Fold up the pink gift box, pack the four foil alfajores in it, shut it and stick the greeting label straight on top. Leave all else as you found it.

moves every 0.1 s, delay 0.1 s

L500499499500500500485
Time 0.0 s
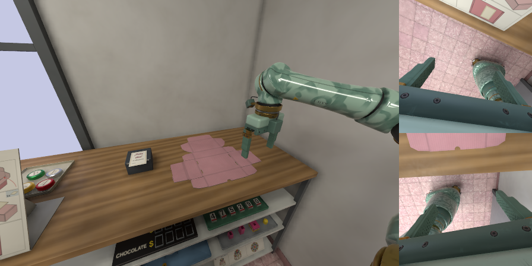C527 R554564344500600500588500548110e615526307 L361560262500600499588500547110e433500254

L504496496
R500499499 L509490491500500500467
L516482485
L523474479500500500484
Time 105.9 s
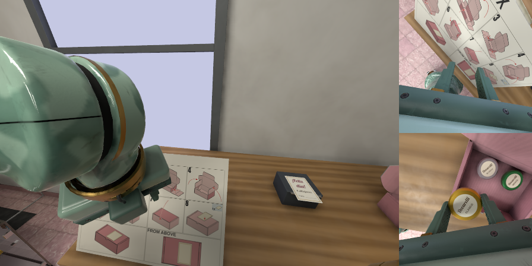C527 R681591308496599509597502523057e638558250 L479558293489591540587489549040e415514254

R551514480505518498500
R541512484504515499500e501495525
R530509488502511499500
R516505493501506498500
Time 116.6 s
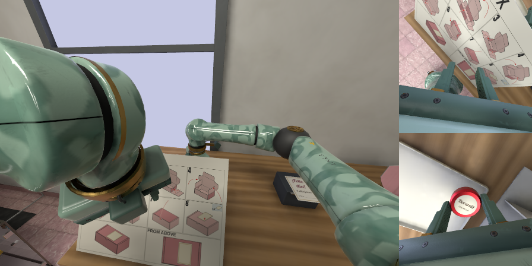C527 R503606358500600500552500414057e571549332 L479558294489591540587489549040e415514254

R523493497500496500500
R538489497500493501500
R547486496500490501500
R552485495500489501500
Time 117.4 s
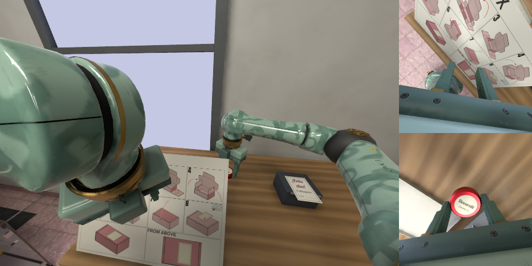C527 R537597356498600501570502429057e600547322 L479558294489591540587489549040e415514254

R553486494499490500500
R553487493500491500500
R553488491500492500500
R553490488499494499500
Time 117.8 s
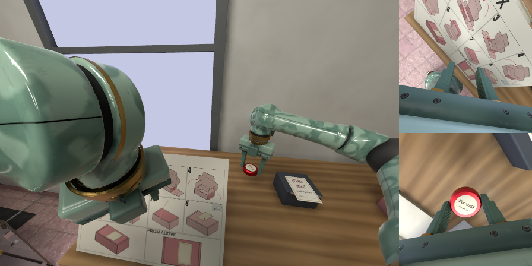C527 R559592354497600501580503440057e615546310 L479558294489591540587489549040e415514254

R553493484499495499500
R552495482499497498500
R552497480499498498500
R551498478499499498500
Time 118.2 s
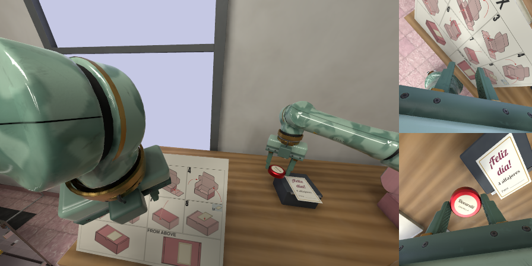C527 R581589347498600500583502445057e628547295 L479558294489591540587489549040e414514254

R551498477499499498500
R551498478499500498500e514506462
R551499478499500498500
R551499478499499498500
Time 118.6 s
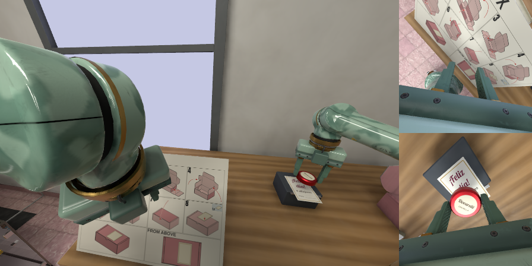C527 R603588338500600500584500445057e635548278 L479558294489591540587489549040e415514254

R552498477499499497500
R551498477e504507469
R551498478499500498500e502510473
R551499478499500498500e501505474
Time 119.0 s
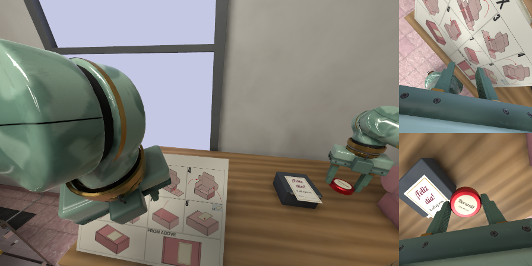C527 R625588329502600499584497446057e639551263 L479558294489591540587489549040e415514254

R551499478499499497500e501497475
R552498477e500500478
R551498477499500497500e499503481
R551499478e499501486
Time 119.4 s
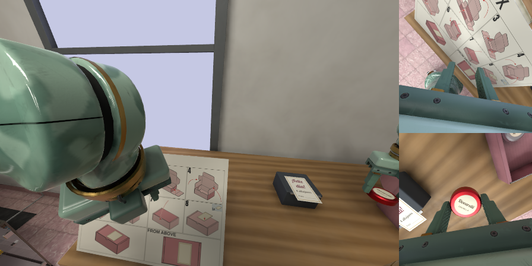C527 R646588320505600498585495447057e639552252 L479558294489591540587489549040e415514254

R551499479500499498500e499503489
R551501479e499511496
R551506480500501499500e499515503
R548515484500502501500e499512507
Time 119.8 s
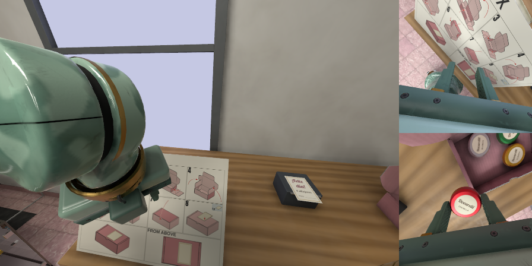C527 R668588311506600498585494448057e638554248 L479558294489591540587489549040e415514254

R544522488501503503500e500511514
R534522492502503504500
R523518495502502503500
R512510498501501501500
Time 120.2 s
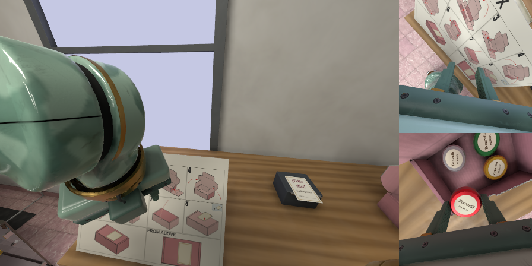C527 R684597306500600500583500445057e638559253 L479558293489591540587489549040e414514254

hold
hold
hold
hold
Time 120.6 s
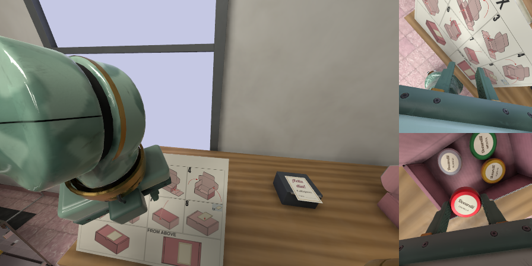C527 R686598306500600500583500444057e638560255 L479558293489591540587489549040e415514254

hold
R500500500
R500500501
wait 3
R500510501
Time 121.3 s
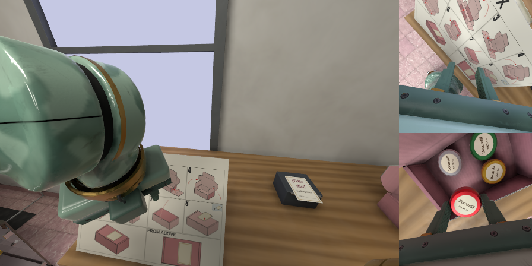C527 R686598307500600500583500444057e638560255 L479558293489591540587489549040e415514254

R500522503
R500531504
R500533503e496519504
R499531501500501500500
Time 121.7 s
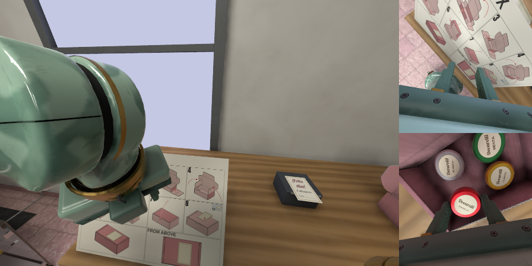C527 R686609308500600500583500444057e637564256 L479558293489591540587489549040e415514254

R499527500
R500519499
R500511499500499500512
R500505499
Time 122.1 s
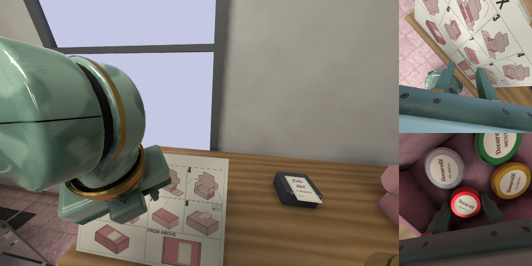C527 R686618308500600500582500443058e636570257 L479558294489591540587489549040e415514254

hold
hold
hold
hold
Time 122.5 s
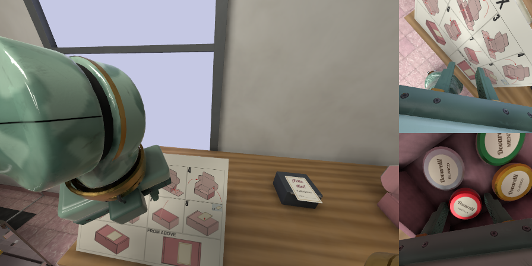C527 R686620308500600500583500444069e636571257 L479558293489591540587489549040e415514254

hold
R500489499
R499475497
R497461496500499499500e504485493
R497452497500497498500e505480494
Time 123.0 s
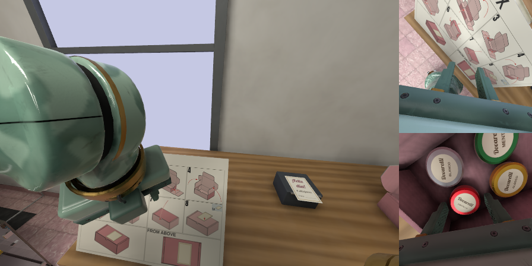C527 R686615308500600500583500444069e636568256 L479558293489591540587489549040e415514254

R498448503500490495500e505479497
R498448510499483491497e504479502
R497450517496475487500e503482508
R495453522494469485500e502483510
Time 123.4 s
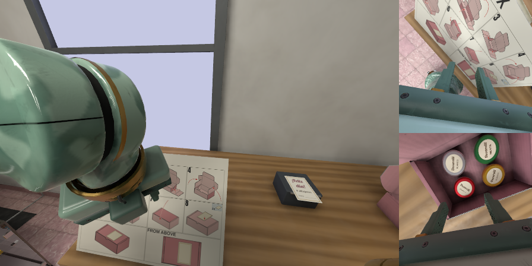C527 R685594309508600500589493456069e638560254 L479558293489591540587489549040e415514254

R488458524492465485500e502478506
R477463524491464488500e502475503
R462476517493470496496e501475495
R451489509495477503494
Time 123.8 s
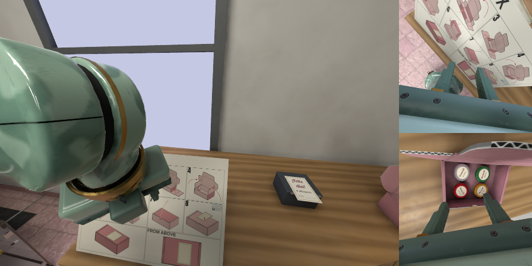C527 R680576318529596499596471504066e639551257 L479558294489591540587489549040e415514254

R446500502497483508500
R444505500498487512500
R444507500498488513500e500494494
R443507501498487512497e500498498
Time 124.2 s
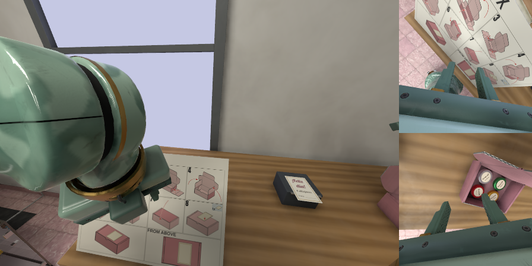C527 R658574320521598501593480532060e639544252 L479558294489591540587489549040e415514254

R443507504498486511500e500499503
R444507506498485510500e500499508
R445506509498483508500e500500515
R446506510498481507500e500502521
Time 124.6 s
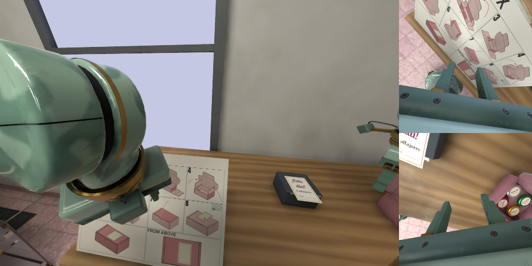C527 R634577322507600501586494551057e639543252 L479558294489591540587489549040e415514254

R446506512498480507500e499503527
R446506512498480506497e498504530
R445506512498481506500
R445505512499481507500
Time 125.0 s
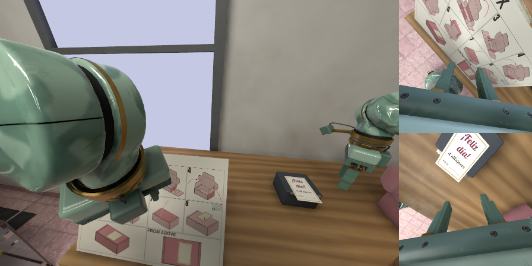C527 R612580326499600498568502573054e638544263 L479558294489591540587489549040e415514254

R446505512500480507500
R448505512500481506500
R457504510500484505500
R469503507500489505500
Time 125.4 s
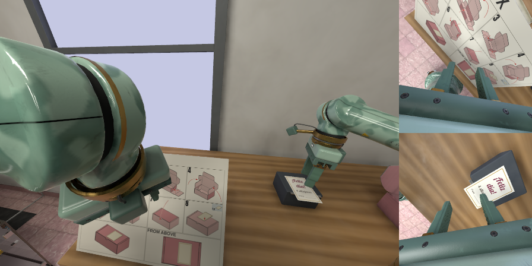C527 R589582331491600495544508589054e635545277 L479558294489591540587489549040e415514254

R484501504501494503500
R495499501
hold
hold
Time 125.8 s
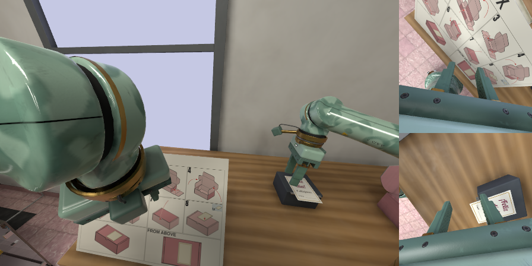C527 R581583333488599495533509594054e633545283 L479558294489591540587489549040e415514254

hold
B498497496
B495492489
B491485481
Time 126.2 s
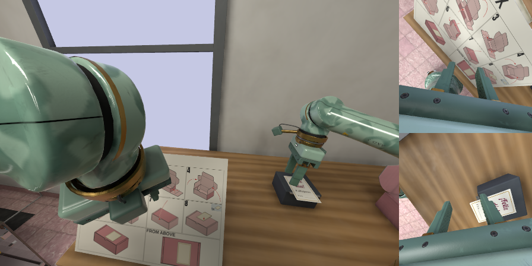C527 R581583333488599495534509594054e634545283 L479558294489591540587489549040e415514254

B486479474
B483474468
B480471462
B478468457
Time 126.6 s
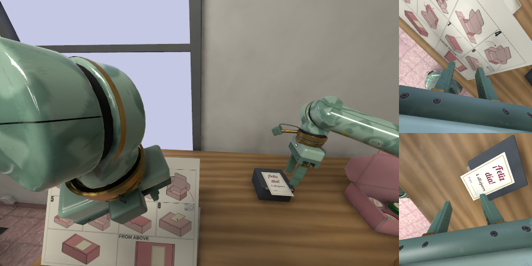C527 R581583333488599495534509594054e631545285 L479558294489591540587489549040e412514253

B476465455
B476463454
B476464454
B477466455
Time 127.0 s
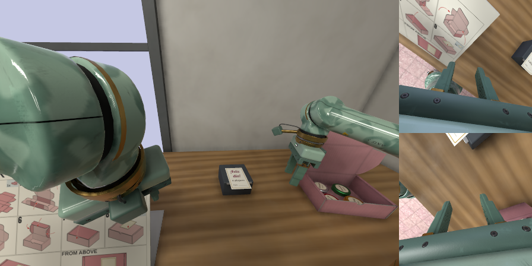C527 R580583333488599495534509594054e630545285 L479558294489591540587489549040e411514252

B478468459
B481472463
B484476469
B488481476
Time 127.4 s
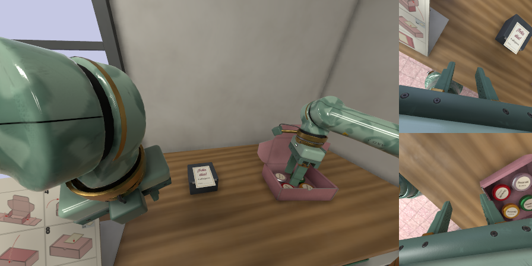C527 R580583333488599495534509594054e631545285 L479558294489591540587490549040e412514253

B492487484
B496494492
B498495495
B499491490
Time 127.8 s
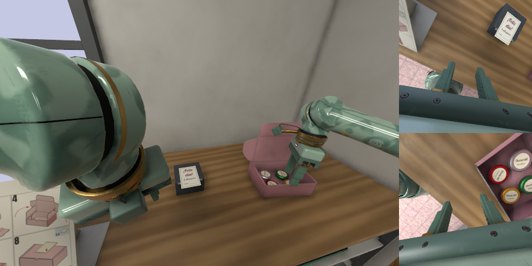C527 R580583333488599495534509594054e633545283 L479558294489591540587489549040e414514254

B499483481
B498474472
B497467465
B496462459
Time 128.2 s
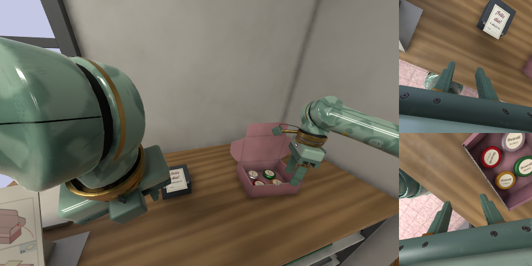C527 R581583333488599495534509594054e631545284 L479558294489591540587489549040e413514252

B495457454
B494454451
B494454450
B495455451
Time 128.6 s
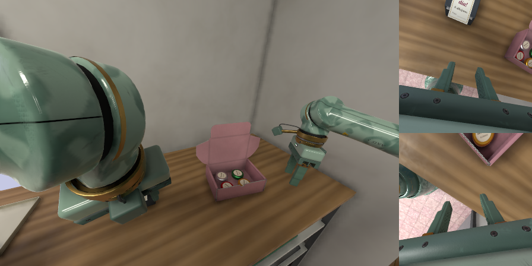C527 R581583333488599495534509594054e630545284 L479558293489591540587489549040e411514251

B495457454
B496461459
B497467465
B497474472
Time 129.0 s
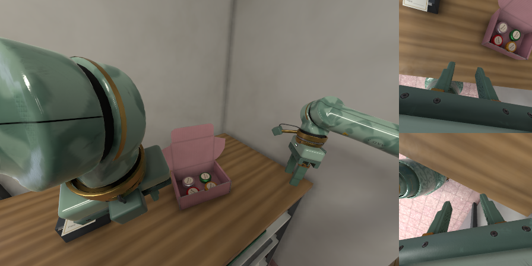C527 R580583333488599495534509594054e630545284 L479558293489591540587490549040e412514252

B498483481
B499491490
hold
hold
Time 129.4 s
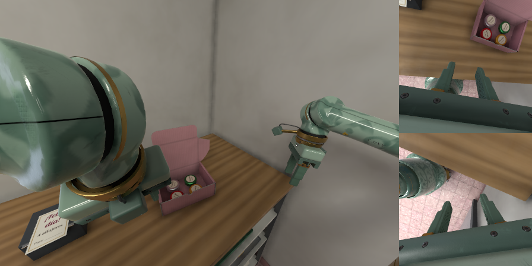C527 R580583333488599495534509594054e633545283 L479558294489591540587489549040e414514254

hold
hold
R492498507500497500497 L495501506498508500500
R481496515501493501500 L488504514497517500500
